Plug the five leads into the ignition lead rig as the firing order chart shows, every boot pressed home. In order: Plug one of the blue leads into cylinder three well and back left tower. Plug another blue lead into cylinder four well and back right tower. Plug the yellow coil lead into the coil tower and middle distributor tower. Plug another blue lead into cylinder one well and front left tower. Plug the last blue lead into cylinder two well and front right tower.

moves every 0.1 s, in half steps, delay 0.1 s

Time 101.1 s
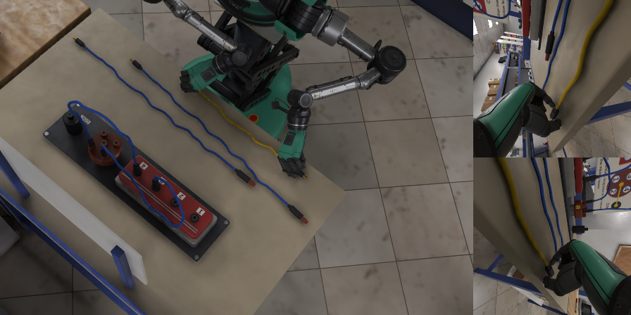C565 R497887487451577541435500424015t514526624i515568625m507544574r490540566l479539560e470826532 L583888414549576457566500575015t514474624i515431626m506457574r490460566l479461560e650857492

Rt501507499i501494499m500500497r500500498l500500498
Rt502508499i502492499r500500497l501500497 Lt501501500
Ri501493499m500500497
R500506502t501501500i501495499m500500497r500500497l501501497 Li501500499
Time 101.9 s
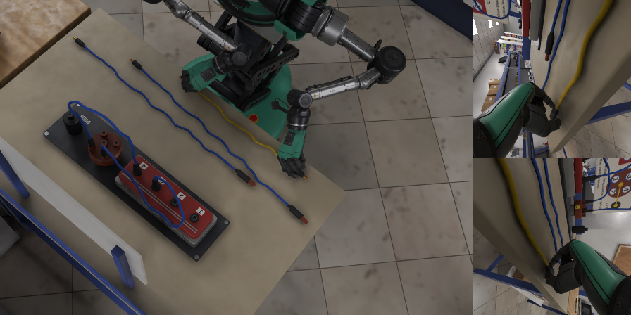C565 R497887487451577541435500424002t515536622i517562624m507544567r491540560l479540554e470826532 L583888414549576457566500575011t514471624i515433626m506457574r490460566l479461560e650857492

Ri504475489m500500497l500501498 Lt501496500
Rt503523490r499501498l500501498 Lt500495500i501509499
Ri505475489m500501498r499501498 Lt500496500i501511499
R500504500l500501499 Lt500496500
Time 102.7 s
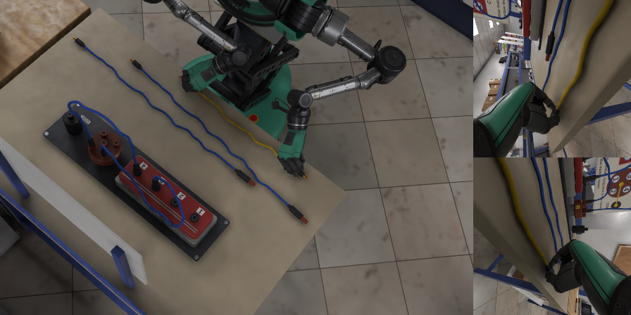C565 R497887487451577541435500424001t515537622i516561624m507545563r490542556l478542551e470826532 L583888414548576457566501575002t515465624i515440626m506456572r490460564l479461558e650857492

Lm500500497r500500497l501499497
Lm500500497r500500497
Lm500500497r500500497l500500498
Lm500500497r500500497l500500498
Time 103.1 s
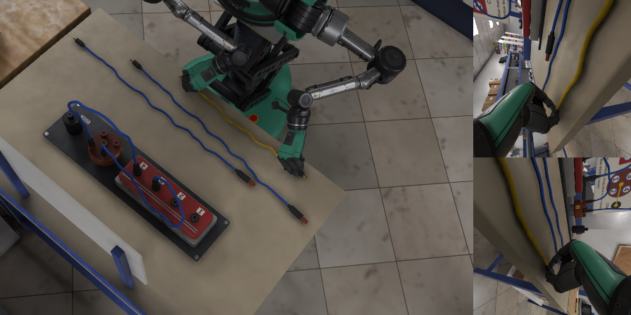C565 R497887487451577541435500424001t515537622i516561624m507545563r490542556l478542551e470826532 L583888414548576457566501575001t515465624i515440626m506456569r490460560l479460555e650857492

hold
R500500500500502498500 L500502500502500500500m500500497r500499498l500499498
R500482496495504494500 L494480503505498506500
R499460494489504489500 L485456507511494515500m500500497r500499498l500499498
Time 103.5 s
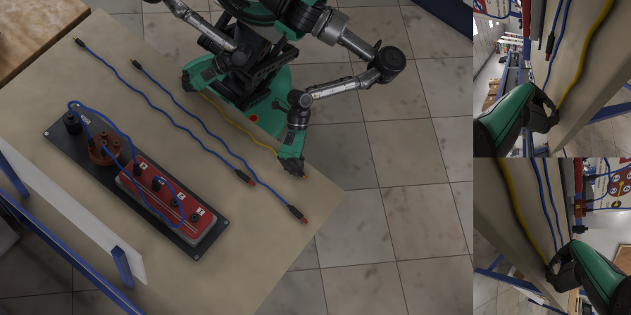C565 R497886486453578541434500425001t515536622i516561624m507545563r490542556l478542551e469826533 L582887414547578459565501576001t515465624i515441626m506456565r490459558l479459552e650857491

R489448491481506486500t502516494i503482493m500501499r500501499l500500499 L473444508512492519500
R477452490479508482500t502508498i502490497e467464531 L461448507514490523500t503478491i505525489m500499498r499499499l500499499
R469458489478510480500t501507498i501491497e466454541 L453454506516488525500t502486495i503517494m500499498r499499499l500499499
R465460489476512480500e462458547 L450460504518488528500t502487495i503516494m500499499r499498499
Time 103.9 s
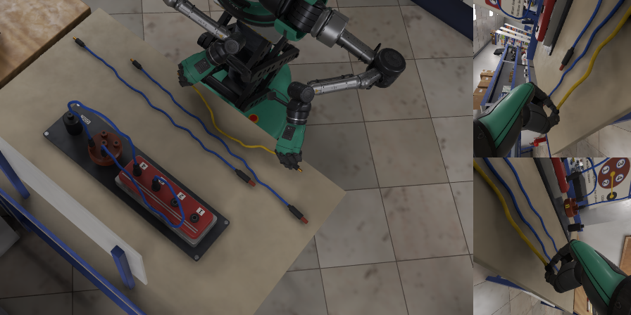C565 R494877484466589531430498428003t516535623i516561624m507546562r490543556l478542550e463819539 L574876416536588470559503581002t515465624i515440626m507455563r490458556l478458551e646852485

R463460489474512478500t501511497i502489497e462462551 L447462506518488530500
R463462489474510478500 L449464506518488530500
R463460489474510480500 L448460504518488530500
R463464489474510478500 L447462506518490530500
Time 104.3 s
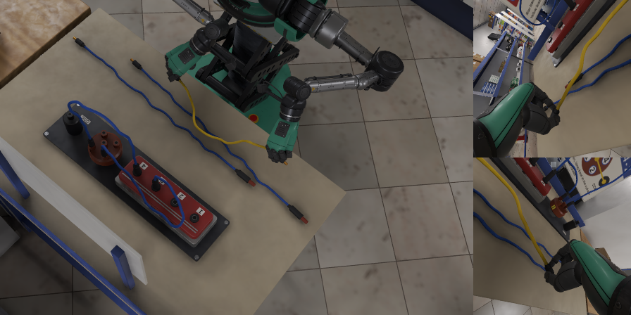C565 R487868481483597515424497435003t516536623i516561625m507546562r490543556l478542550e454814549 L562869417518597485551505586003t516466624i516441626m507455562r490457555l478458550e641845478

R461464489474512478500 L445464505516490529500
R459466487476512480500 L441464507516488529500
R459468485476510480500 L433466508518488530500
R457468480474510478500e468506544 L425468512518488530500
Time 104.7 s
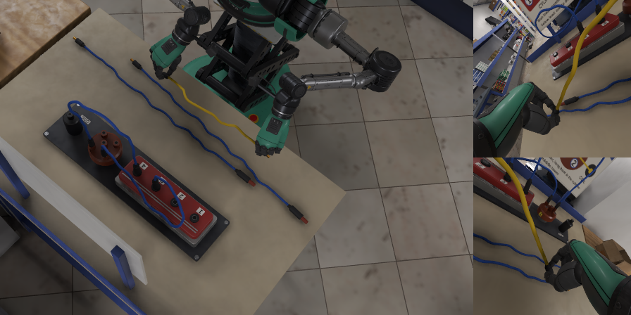C565 R479861477499600498419498442003t516536623i516561625m507546562r490543556l478542550e445816558 L549861419497600497542504591003t516466624i516441626m507455562r490457555l478458550e636838473

R454468478474510478500e469516540 L419470513518488530500t502482494i503518493
R454468478474510480500e469528534 L414470515516488529500t501483495i502517494
R454474478474512478500e471530532 L414472515516488529500t502480493i503520492e459464481
R452472476474512478500 L413470513518488530500t502478492i504523491
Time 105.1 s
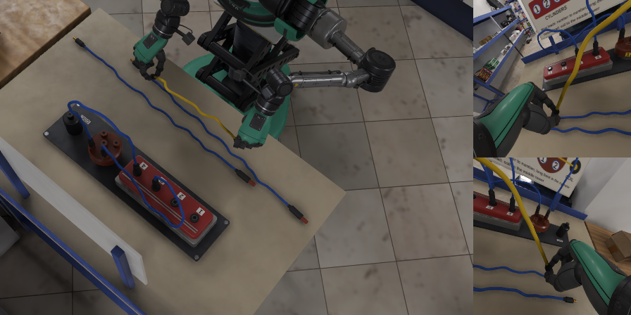C565 R469855471515596478414501449003t516536623i516561625m507546562r490543556l478542550e438821566 L530855421475597508533501594003t515466624i516441626m507455562r490457555l478458550e628831468

R454470478474510480500 L414468515518488530500t503475490i505526489
R456470478474510480500 L414472517518490530500t503472488i505528487
R454472476474510478500 L414472515515490531500t503470486i506531484
R454474476474510478500 L412474515516488529500
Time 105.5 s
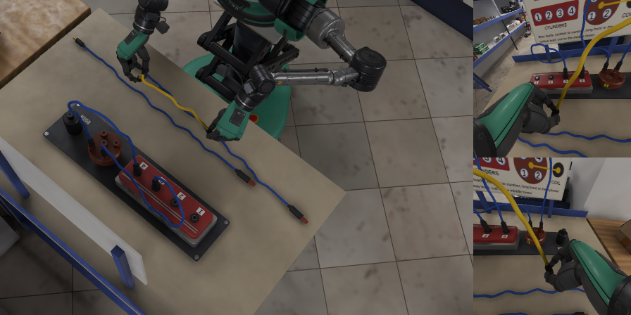C565 R460848465527587459411507455003t516536623i516561625m507546562r490543556l478542550e434825572 L510848424454587517525495597002t515465624i516441626m507455562r490457555l478458550e619825464

R452478480476510480500t500512496i502486496 L413474513516486527500e447472488
R449482484477508482500t500510496i502488496 L413478511514482523500t503473489i505528487
R443496489483506485500 L413482507509478517500t503472488i505530486
R436508495489502485500t500510497e490518523 L413490503505472508500t504470486i506531484
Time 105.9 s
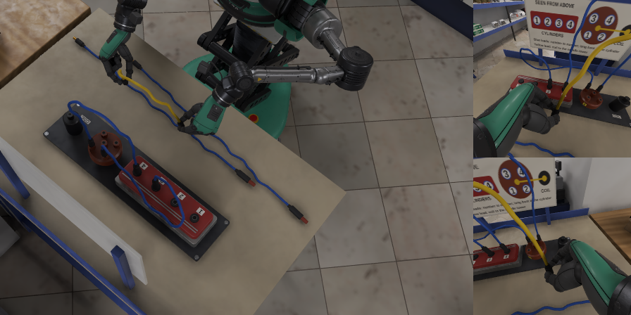C565 R449844461536575445410512458003t516535623i516561625m507546562r490543556l478542550e432830576 L491843426438577517514489598002t515465624i516441626m507455562r490457555l478458550e606819462

R432518500495498488500 L412496499502468500500t504473488i506528486
R429526504497496490500 L412498497500466496500t504470486i506531484
R427530506499494492500 L410502496500464496500
R427528504499494492500 L410502494501464494500i506531485
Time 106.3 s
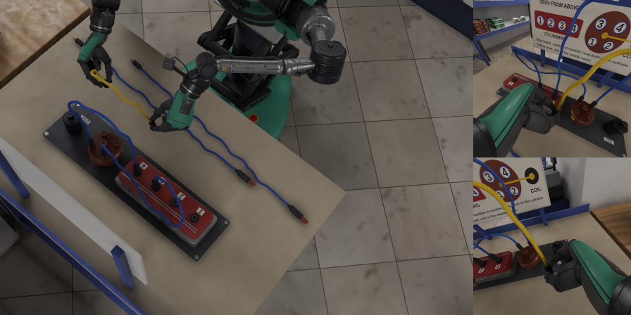C565 R434849461543571444412519456003t516535623i516561625m507546562r490543556l478542550e430835581 L472842424436577504490487599002t515465624i516441626m507455562r490457555l478458550e583812462

R427526504497494490500 L412502493501464494500e368484537
R429526504497496490500e496518506 L412502493499464494500e365494549
R433530504497496494500 L418504495496466496500
R442530501494496498500 L426510496494470499500
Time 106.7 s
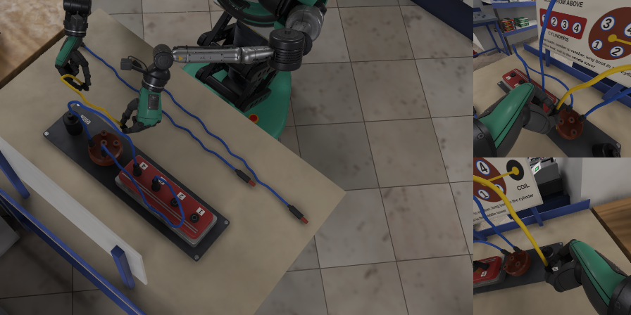C565 R419855461550567445416524452003t516535624i516561625m507546562r490543556l478542550e429839582 L453843422441580488465488593002t515465624i516441626m507455562r490457555l478458550e555811471

R460540497488498505500 L446526497489478507500
R477544492481498512500 L462536497483486513500
R493548489479500516500t500513495i501488496 L478544494476492518500t503474489i505528487
R501544490479500516500t500512496i501490497 L486544497476496520500t502482494i503521492
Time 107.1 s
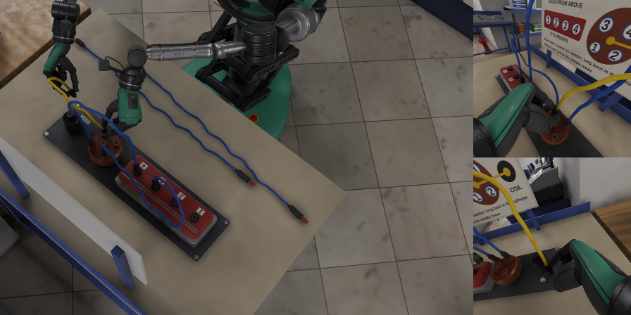C565 R413864460547563438415512448003t515535623i516561625m507546562r490543556l478542550e428846584 L443850420437572472455495589002t515465624i516441626m507455562r490457555l478458550e545816475

R503534492481500514500 L494536499483500515500t502485495i503517494
R502522494487500509500i502489496 L496522502489500509500t502486495i503516494e507514489
R502510498 L498510502494500505500
R502502500498502502500
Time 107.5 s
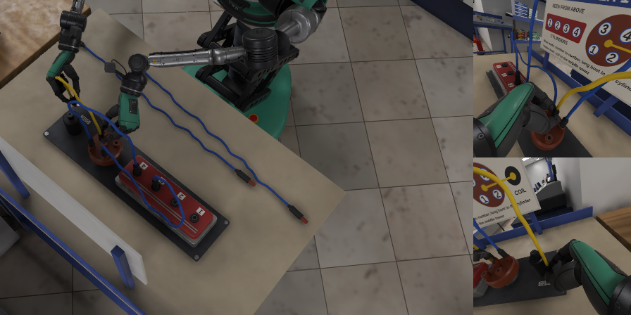C565 R413870458542560432415501447003t515535623i516561625m507546562r490543556l478542550e428850587 L442855420432564466455500589003t515466624i516441626m507455562r490457555l478458550e546818473

hold
R502500500500500500500
hold
hold
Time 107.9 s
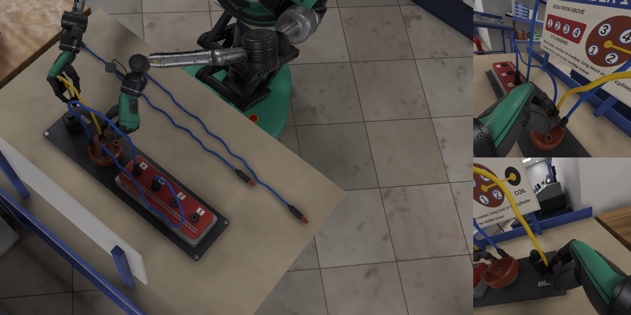C565 R413870458542560432415501448003t515535623i516561625m507546562r490543556l478542550e428850587 L442855420431564465455500589003t515466624i516441626m507455562r490457555l478458550e546818473

R500498500
hold
hold
hold
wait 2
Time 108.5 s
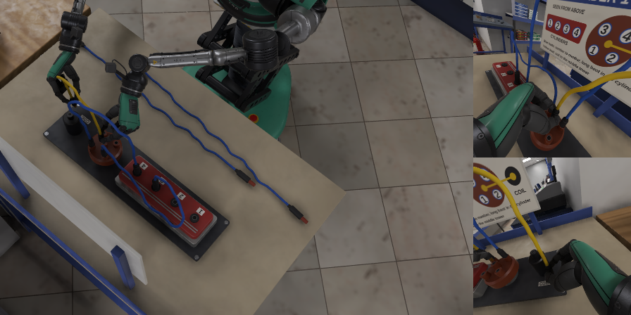C565 R413870458542560432415501448003t515535623i516561625m507546562r490543556l478542550e428850587 L442855420431564465455500589003t515466624i516441626m507455562r490457555l478458550e546818473

hold
hold
hold
hold
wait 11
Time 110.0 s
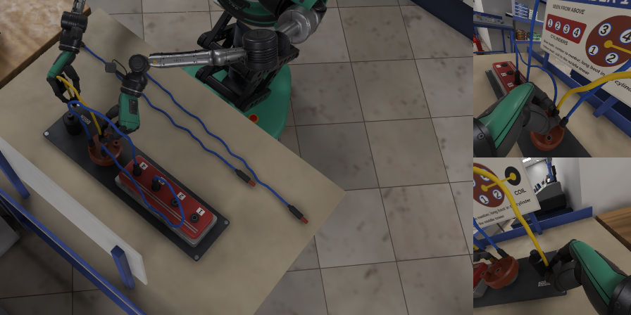C565 R413870458542560432415501448003t515535623i516561625m507546562r490543556l478542550e428850587 L442855420431564465455500589003t515466624i516441626m507455562r490457555l478458550e546818473

hold
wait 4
Lt503485495i502515495
hold
hold
